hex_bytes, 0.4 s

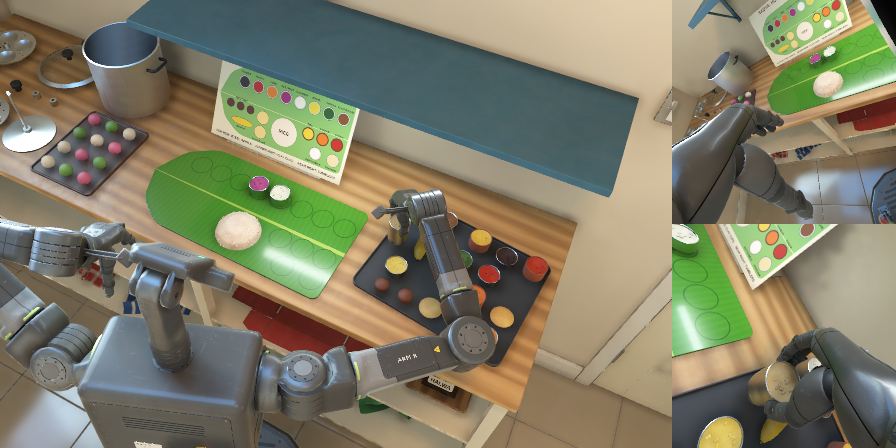R 192 1197 907, 0 100 1, -15 -1 99, 47, tips 15 15 124, 24 77 125, 7 77 125, -10 41 57, -21 40 52. L -393 982 630, 0 100 0, -11 0 -99, 96, tips 15 12 123, 21 -106 124, 4 -106 125, -13 -107 122, -28 -104 102. Base. Camera 1307, 2 80 60, 100 -3 0

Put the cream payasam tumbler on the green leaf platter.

85A7E67CC8038057E3AA18008008008008008008008008008038177F97F78177E9800800800800800800000800800800800800800800800800800800800800800800800800800
